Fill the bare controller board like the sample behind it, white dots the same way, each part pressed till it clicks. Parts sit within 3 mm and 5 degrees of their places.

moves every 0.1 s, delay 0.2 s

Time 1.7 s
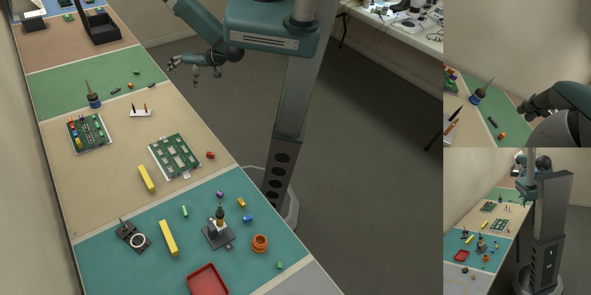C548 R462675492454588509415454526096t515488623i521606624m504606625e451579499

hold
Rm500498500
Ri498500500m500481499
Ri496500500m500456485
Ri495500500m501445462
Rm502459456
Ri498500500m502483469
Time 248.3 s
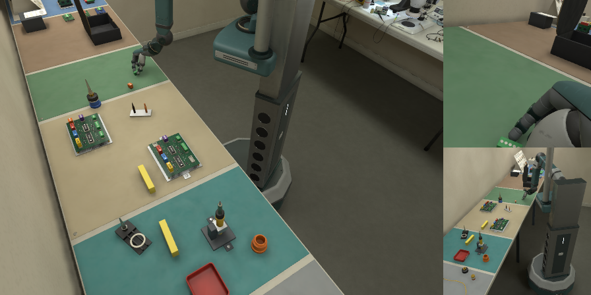C548 R397713559467587465427500568005t515533624i515562625m506543574e457583556

Rt500504499i500496499m500500499
Rt501512496i501489496m500500497
Rt502520492i503482492
Rt502520492i503482492m500500497
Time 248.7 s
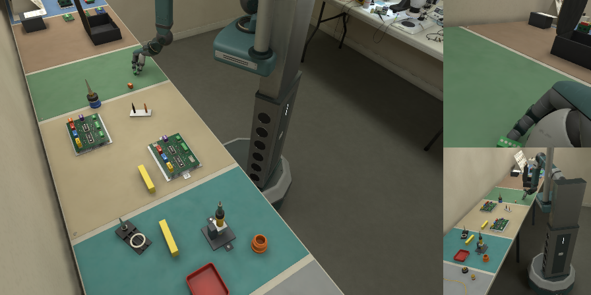C548 R397713559467587465427500568002t515534625i516559626m506543574e457583556

R501495500t502521492i503481492m500500497
R501487500m500500497
R506479490500498500500m500500497
R514475473500495500500m500500497
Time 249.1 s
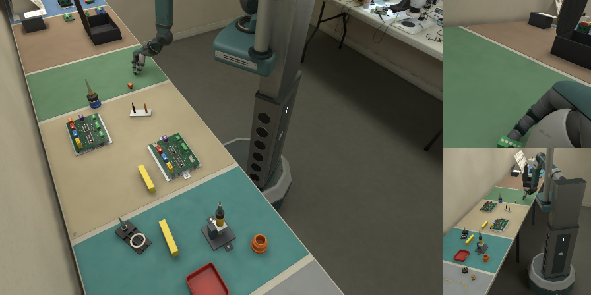C548 R397713559467587465427500568000t515536624i516558625m506544571e457582556

R522478458500491500500
R527485448500489500500m500500497
R529491444500488500500
R530495441499487500500m500500497
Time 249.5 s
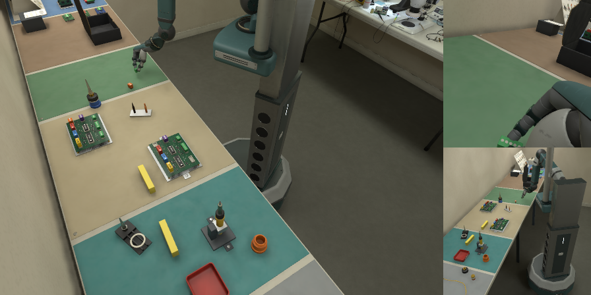C548 R403703549469588463422500563000t515536624i516558625m506544567e462573551

R531497440499486500500
R531498440500485500500
R530499440500484500500m500501499
R530500440499484500500
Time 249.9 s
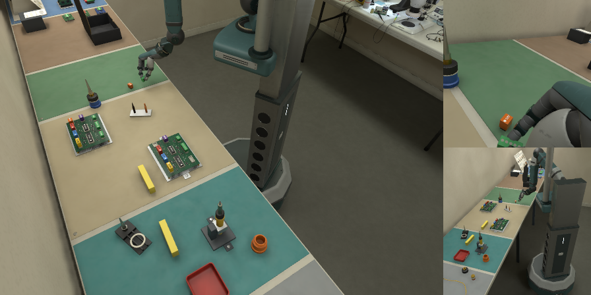C548 R416700525477587457412500548000t515536624i516558625m506544564e465569537

R531500439499484500500
R531500439499483500500
R531500439499483500500
R531500439499483500500
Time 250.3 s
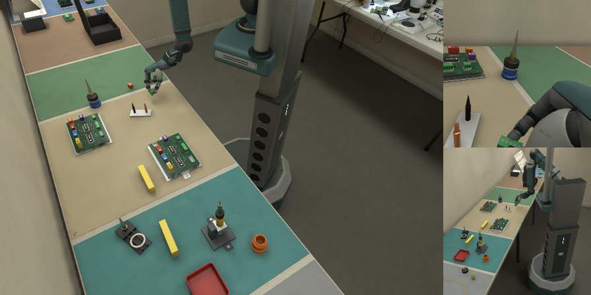C548 R429700501487587453403500526000t515536624i516558625m506545563e468568522

R531500439499483500500
R532500439499483499500
R532501440500484499500
R532500439499484500500
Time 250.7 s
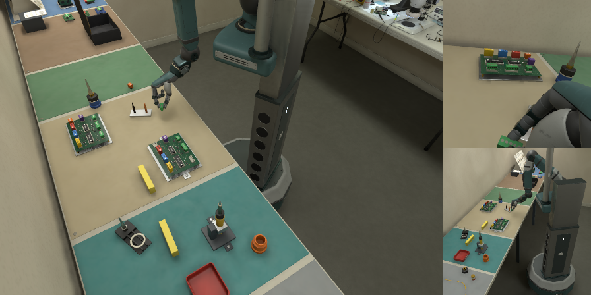C548 R442700476499587451400499501000t515536624i516558625m506545563e475568507

R532500439499484500500
R532501439499485500500
R532501440500486500500
R532501441500486500500
